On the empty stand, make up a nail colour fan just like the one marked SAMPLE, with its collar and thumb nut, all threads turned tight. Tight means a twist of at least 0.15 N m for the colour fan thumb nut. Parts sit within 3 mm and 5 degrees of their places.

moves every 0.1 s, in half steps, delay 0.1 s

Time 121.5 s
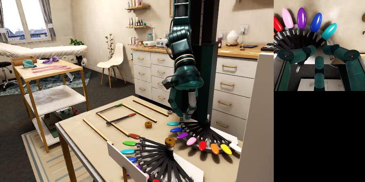C521 R533570378498599490477509597016t500484652i514508653m486508653e549515464

R453492517471440519500
R449494519471436528500
R444496520474434536500
R439498523481430543500
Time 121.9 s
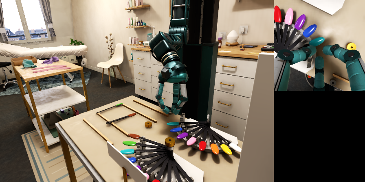C521 R521569382489594466433518572016t500484652i514508653m486508653e549516471

R434500527492426549500
R430500531502424551500
R428504535512426553500
R427504539521426551500
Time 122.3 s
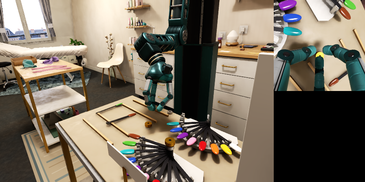C521 R508569388479587456405492530016t500484652i514508653m486508653e546516470

R428504544529426550500
R430504548533428549500
R434506552534428547500
R436508555537428545500
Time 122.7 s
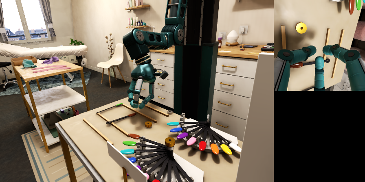C521 R491570400470586459418455464016t500484652i514508653m486508653e539514465

R439508558540428545500
R442508561544426538500
R446510562549426528500
R449510560551426518500
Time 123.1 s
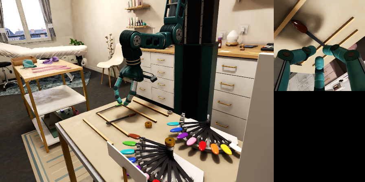C521 R480572412468589467459455421016t500484652i514508653m486508653e538514464

R452510560552424508500
R456512558550422497500
R458514557546422487500
R462518553537424481500
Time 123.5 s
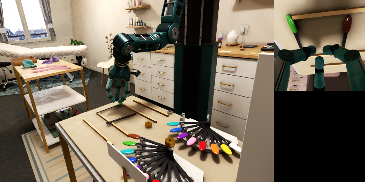C521 R471575426482597485513487402016t500484652i514508653m486508653e534512462

R466520549530430479500
R474522539519444485500
R484524527509458492500
R493516515504476499500
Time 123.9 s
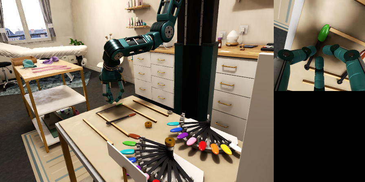C521 R466580436500600499557499418016t500484652i514508653m486508653e528510461

hold
hold
hold
R489504480
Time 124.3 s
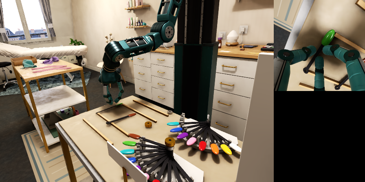C521 R465581438500600500562500422016t500484652i514508653m486508653e528510462

R480510464
R481512468
R490514484
R497512494
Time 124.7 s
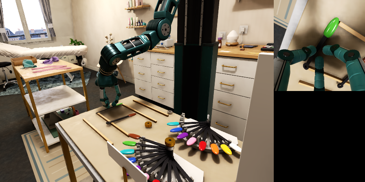C521 R462584432500600500562500422016t500484652i514508653m486508653e523507457

R500510500
R500508500
R499506501
R497504503
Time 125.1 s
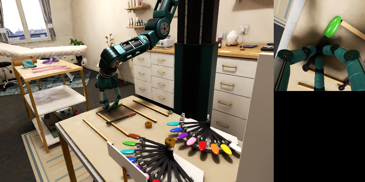C521 R462586432500600500562500422016t500484652i514508653m486508653e522506455

R496504507
R496502507
R496502507
R496502507
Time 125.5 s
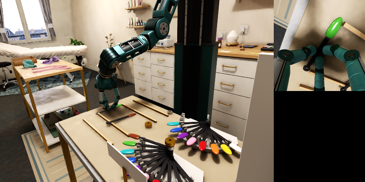C521 R461587433500600500562500422016t500484652i514508653m486508653e521506456

R494502506
hold
hold
R501494499
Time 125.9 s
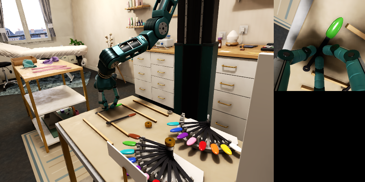C521 R460587434500600500562500422016t500484652i514508653m486508653e520506456

R506484500
R515476519
R522472534
R515480527
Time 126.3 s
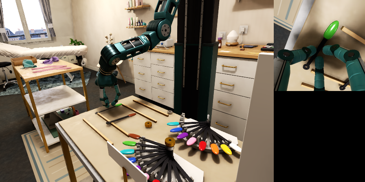C521 R463582437500600500562500421016t500484652i514508653m486508653e526509461

hold
hold
hold
hold
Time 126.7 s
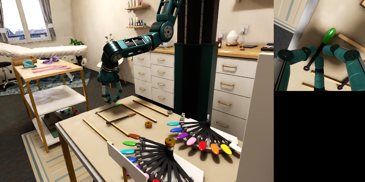C521 R463581439500600500562500422016t500484652i514508653m486508653e527510462

hold
R492508483500502500500
R484518469500504500500
R487518471
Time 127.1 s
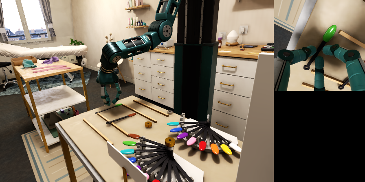C521 R461583435500600500561500421016t500484652i514508653m486508653e523507458

R493516484
R497514494
R500512500
R501508501
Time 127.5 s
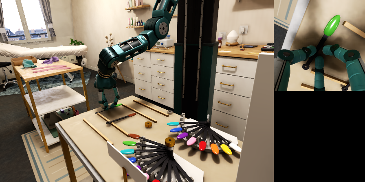C521 R460586433500600500561500420016t500484652i514508653m486508653e521506456

R500504500
R499502499
hold
hold
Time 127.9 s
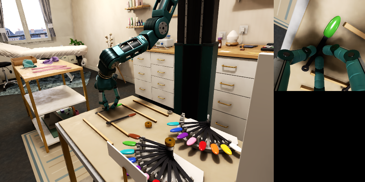C521 R460587433500600500561500420015t500484652i514508653m487508652e520505455

Rt500505500i496497500m504498500
hold
Rt500505500i495497500m505497500
Rt500505500i495497500m505497500
Rt500505500i494497499m505497500
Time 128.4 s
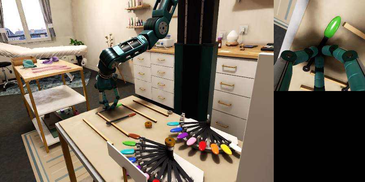C521 R461587433500600500561500420008t500488653i512507653m490506653e520505455

Rt500505500i494496499m506497499
R499504501m503498499
Rt500504498i495497497m507496496
Rt500507496i491495494m511494493
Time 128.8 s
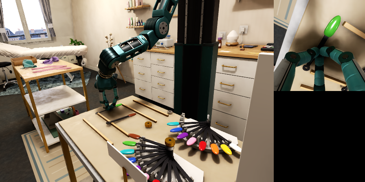C521 R461587433500600500561500421001t500492653i508504653m492505654e520505455

Rt500509494i488493492m514492491
R499502501
R500498503
R500492503m512493492
R499482501
R500482500
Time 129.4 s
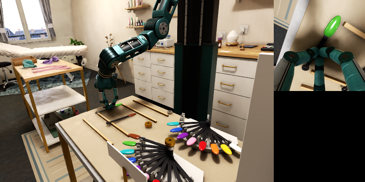C521 R460586433500600500561500420000t500491653i507504652m494504653e521506456

hold
R500498500
hold
hold
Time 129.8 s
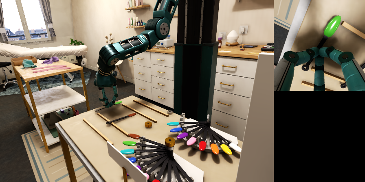C521 R460584433500600500561500420000t500491653i507504652m494504653e522506456

hold
R510480493499492501500
R526462484497482506500
R549458470493466515500
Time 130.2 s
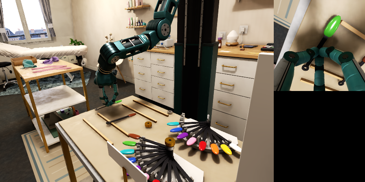C521 R461581432499600499564500423000t500491653i507504652m494504653e523507457

R569460456487450527500
R585462447485438531500
R595466440487430529500
R596474436491426522500
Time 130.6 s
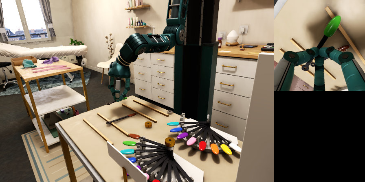C521 R477572421483598487588510453000t500491653i507504652m494504653e543515468

R596478433498426516500
R595482431503426511500
R595484429504424510500
R598486429505424509500
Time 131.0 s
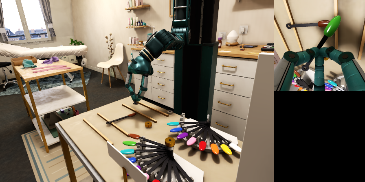C521 R497567407481595477598521506000t500491653i507504652m494504653e554517480

R599488430508424506500
R598490429517424500500
R595492426526424498500
R588498430531428495500
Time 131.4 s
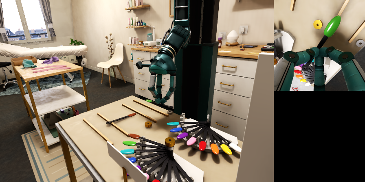C521 R519564391491597479578520560000t500491653i507504652m494504653e554517479

R581502437533436494500
R565508452524450493500
R545512468514466495500
R522508485506482497500
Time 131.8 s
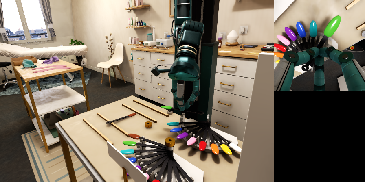C521 R534566380499600498546502589000t500491653i507504652m494504653e552515463

R507502496
hold
hold
R507500504500492500500
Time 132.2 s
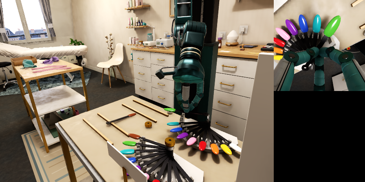C521 R536566378500600499541501591000t500491653i507504652m494504653e552514460

R515500510500484500500
R517502512500484500500
R512506510501488499500
R506508506
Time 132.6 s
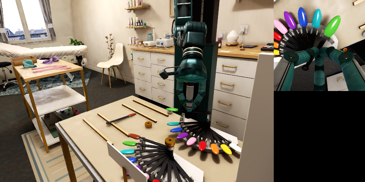C521 R539567380500600500532500595000t500491653i507504652m494504653e552515462

R501508501500498500500
hold
hold
hold
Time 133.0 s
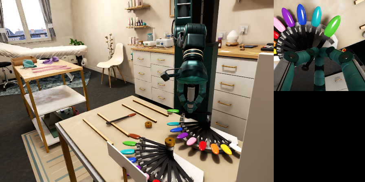C521 R539568381500600500530500595000t500491653i507504652m494504653e552515463

R500502500501500501500
R497504500
R499506499
R500506500
R500506500
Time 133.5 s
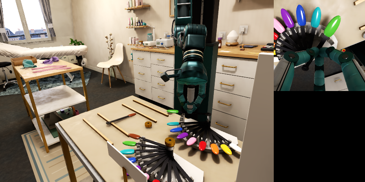C521 R539569381499600501530500595000t500491653i507504652m494504653e553515463

hold
R500502500
hold
hold
hold
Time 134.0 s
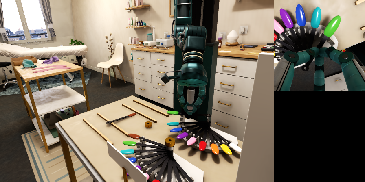C521 R539570381499600501530500595000t500491653i507504652m494504653e552515463

R500518500
R501532501
R501526501
R500514500
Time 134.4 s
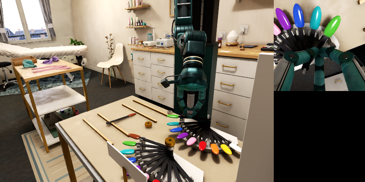C521 R539574381499600501530499595000t500491653i507504652m494504653e553515463

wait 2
R500500500
hold
Rt500510495
Rt500506497i494496496m507496495
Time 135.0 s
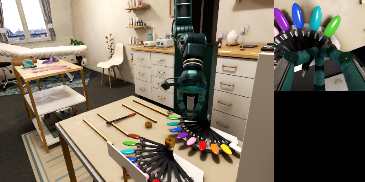C521 R539575381499600501530500595000t500491653i507504652m494504653e553515463

R500498500t500499499i501501499m499501498
Rt500494499i506504500m493504499
Rt500493500i507504500m493504500
hold
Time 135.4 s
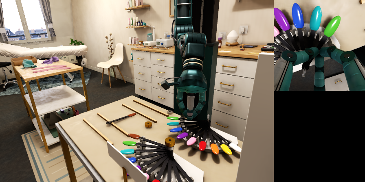C521 R539575381499600501530500595009t500486652i511506652m489506651e553515463

Ri503502501
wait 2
R500498500
R497494503499502501500
R487480507496512501500
